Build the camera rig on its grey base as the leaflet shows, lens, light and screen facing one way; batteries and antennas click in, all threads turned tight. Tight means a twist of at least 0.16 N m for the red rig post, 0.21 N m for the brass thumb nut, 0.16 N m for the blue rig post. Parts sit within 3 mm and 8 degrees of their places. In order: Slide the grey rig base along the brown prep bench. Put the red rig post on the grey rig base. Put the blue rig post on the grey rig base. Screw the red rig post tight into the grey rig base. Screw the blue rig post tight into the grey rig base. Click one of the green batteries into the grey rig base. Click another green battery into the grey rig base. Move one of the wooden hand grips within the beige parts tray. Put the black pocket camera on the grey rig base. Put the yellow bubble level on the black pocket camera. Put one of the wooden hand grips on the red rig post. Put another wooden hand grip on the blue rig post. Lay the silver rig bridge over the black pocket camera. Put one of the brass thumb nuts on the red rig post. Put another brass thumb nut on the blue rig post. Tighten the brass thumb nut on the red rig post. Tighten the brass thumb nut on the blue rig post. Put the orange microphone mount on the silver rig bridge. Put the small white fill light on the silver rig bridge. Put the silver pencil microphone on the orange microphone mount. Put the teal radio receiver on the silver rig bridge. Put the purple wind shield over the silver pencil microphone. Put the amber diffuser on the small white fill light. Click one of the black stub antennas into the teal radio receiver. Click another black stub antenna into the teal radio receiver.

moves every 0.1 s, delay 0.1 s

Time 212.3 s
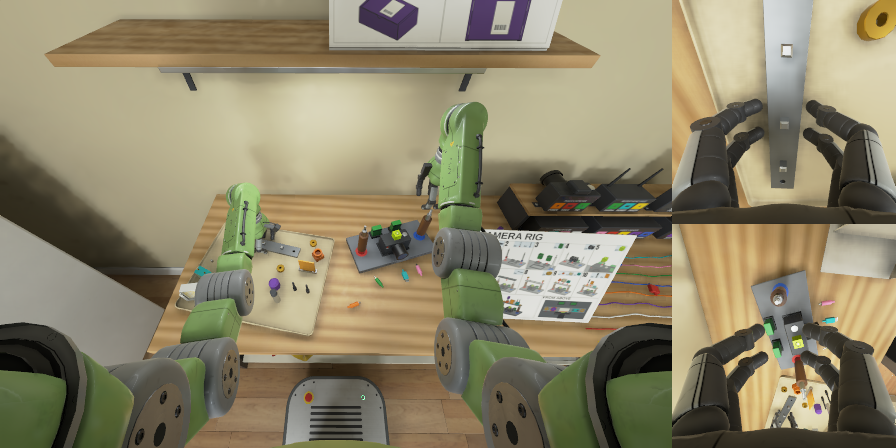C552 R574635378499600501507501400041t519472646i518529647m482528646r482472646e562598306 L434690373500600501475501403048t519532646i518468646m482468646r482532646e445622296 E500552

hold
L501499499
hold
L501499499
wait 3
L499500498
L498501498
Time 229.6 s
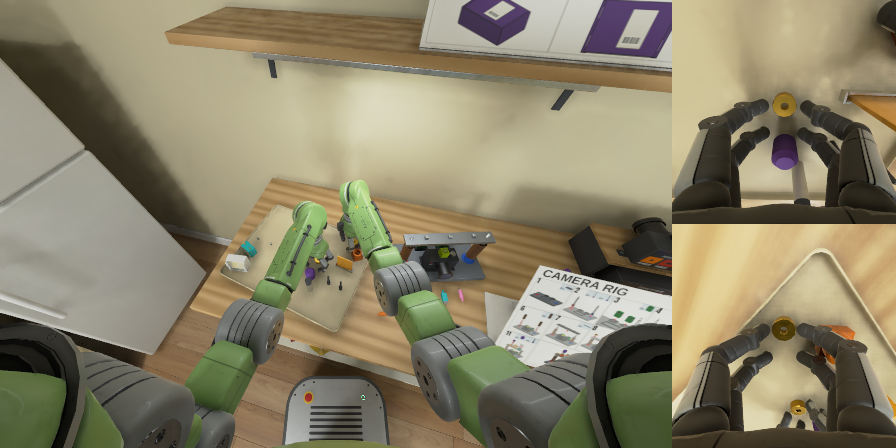C552 R516688373500600500537500407029t519477647i518523647m482523647r482478647e536619298 L484689352500600499591500458034t518525646i518475647m482475647r482525647e463619278 E500552

R500504498 L500504499
R500499499 L500499499
Rt499500499
hold
hold
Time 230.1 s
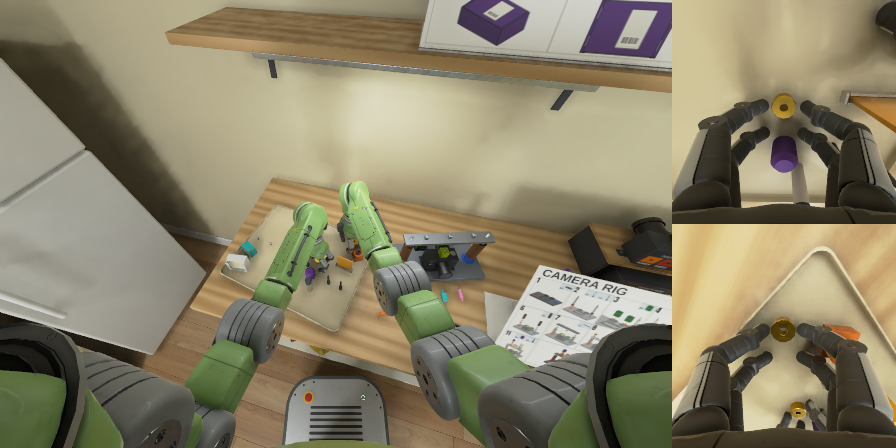C552 R516689373500600500537500407029t518477647i518523647m482523646r482478647e536619299 L485689352500600499591500458034t518525646i518475647m482475647r482525647e463619278 E500552

hold
hold
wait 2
L499501499
L499503498
L500504498
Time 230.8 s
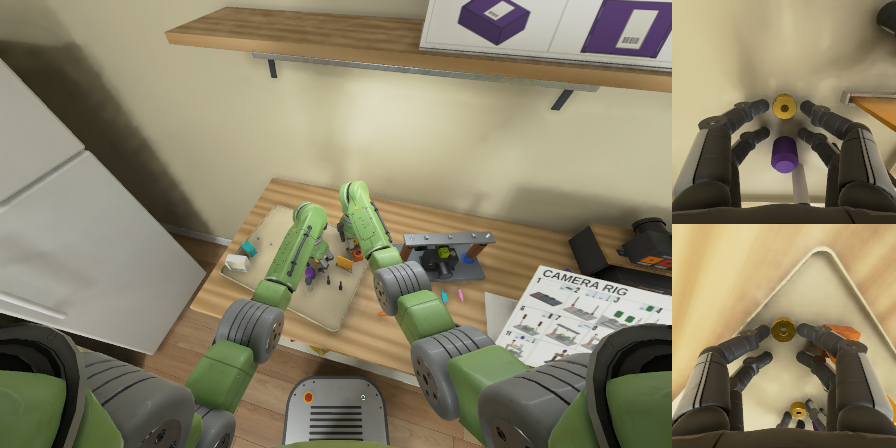C552 R516689373500600500537500407029t518477646i518523647m482523646r482478647e536619299 L484689352500600500591500458034t518525646i518476646m482475646r482525647e463619278 E500552

L500499499
hold
Li500499500
hold
hold
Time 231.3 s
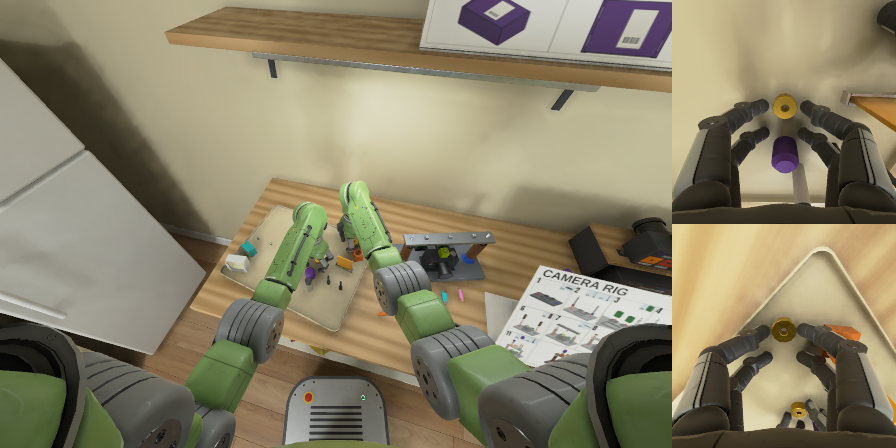C552 R516689373500600500537500407029t518477646i518523647m482523646r482478647e536619299 L484689352500600499591500458035t518525646i518475646m482475647r482525647e463619278 E500552

hold
R500500498i500498500m500499500r500502500 L501500498t500499500i500501500m500502500r500498500
R499500498t500506500i500493500m500493500r500508500 Lt500493500i500507500m500507500r500493500
Rt500511500i500488500m500488500r500512500 L501501498t500488500i500512500m500512500r500488500
R500500498t500511500r500505500 Lt500488500i500512500m500512500r500488500
Rt500498500i500500499m500495500r500506500 Lt500498499i500503499m500503499r500496499
Rt500508497i500488496m500493497r500509497 Lt500487493i500522490m500517491r500482491
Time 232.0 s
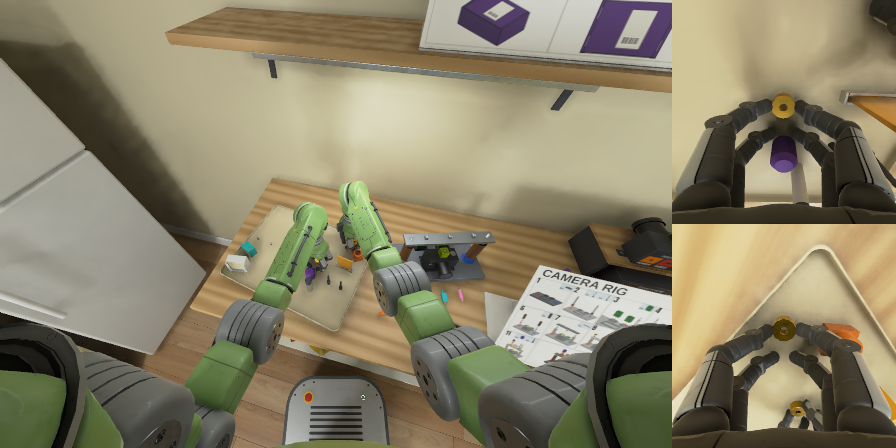C552 R516689373500600500537500407024t518480648i518520648m482512647r482487647e536619299 L485689352500600500591500458023t518519647i518480647m482486646r482514646e463619278 E500552

Rt501522490i500470485m500476487r500527486 Lt500475485i500538477m500531479r500469479
R501497499t501534482i500456473m500463474r500538473 L500497499t500468481i500544470m500537473r500463473
R505477500500504500500t500535479i500452467m500464472r500536471 L500477499t500469482i500543472m500529480r500472480
R510455502500509500500i500451467m500465473r500535473 L500455499t500468482i500545472m500530480r500470480
R522451504500519500500t500533480m500465474 L500448498
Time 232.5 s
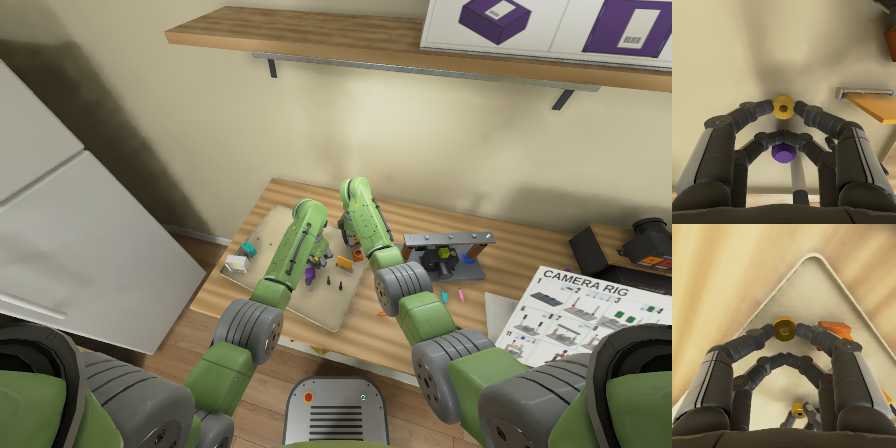C552 R518679373500600500531500405019t518484646i518519647m482505643r482496643e537617297 L485680351500600500591500458019t518517645i518482645m482495640r482505640e463615277 E500552

R535457507500530500500t500533481 L500452499
R541463509500535500500i500451468 L500464500
R542464511500535500500 L500475500
R541465511499535500500 L499487500
R541465510499536500500
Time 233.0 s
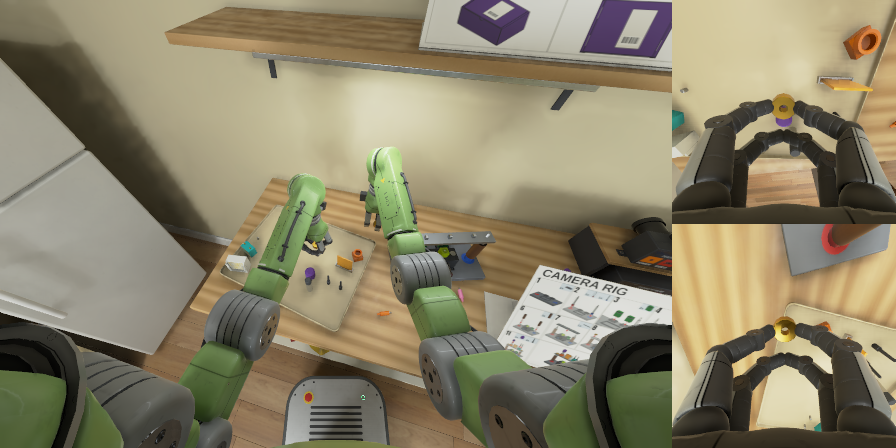C552 R541657379499600501463500407019t518484646i518519647m482505643r482496643e546610302 L484663352500600499591500458019t518517645i518482646m482495641r482504641e463607278 E500552

R540465509500536499500
R540465509500535499500 L500499498
R539466508500534500500
R537468508500532500500
R529475506500525499500
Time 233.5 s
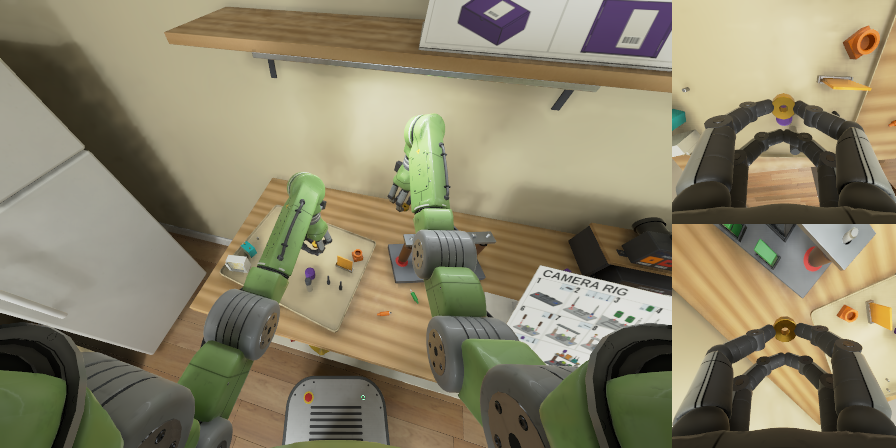C552 R562639385500600501415500448019t518484646i518519647m482505643r482496643e556599310 L484663352500600499591500458019t518517645i518482646m482495641r482504641e463607278 E500552

R519482504500517499500
R509490501500509500500
hold
hold
hold
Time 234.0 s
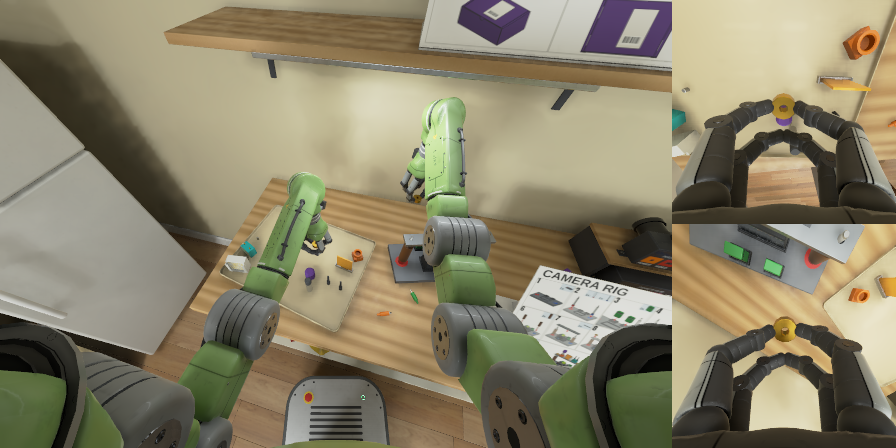C552 R566636386500600501409500458019t518484646i518519647m482505643r482496643e558596311 L484663352500600499591500458019t518517645i518482646m482495641r482504641e463607278 E500552

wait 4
R499499498
hold
hold
hold
B500498495
B499493482
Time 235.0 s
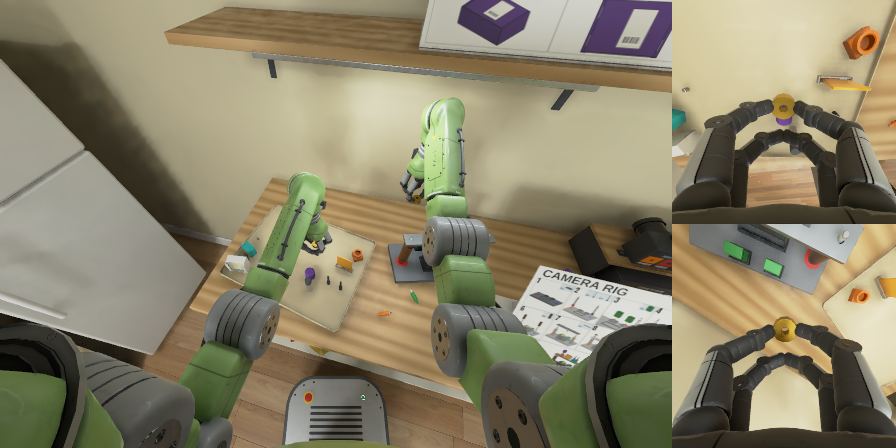C552 R566636386500600501409501458019t518484646i518519647m482505643r482496643e558596312 L485663352500600499591500458019t518517645i518482646m482495641r482504641e463607277 E500552

B497485464
B495479449
B495476442
B495476442
R501499498500500500500 Li500545471 B495479450
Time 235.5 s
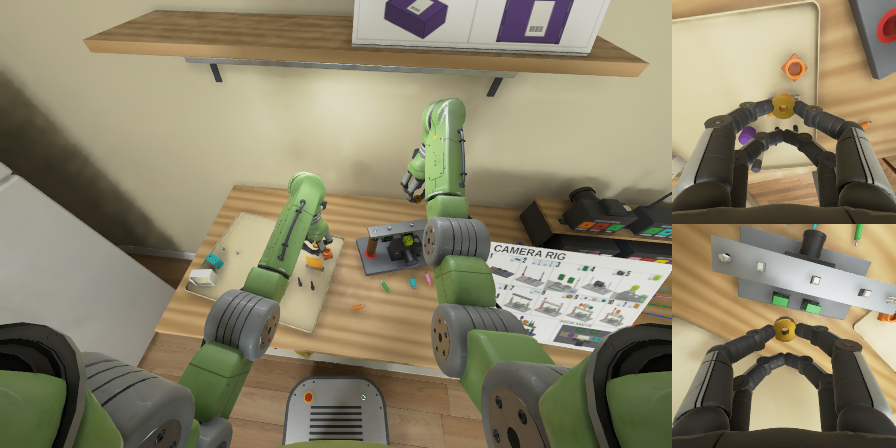C552 R566636385500600501409500458019t518484646i518519647m482505643r482496643e557596311 L484663351500600499591500458019t518517645i518482646m482495641r482504641e462607277 E500552

R496498498 B497485464
B499493483
hold
hold
hold
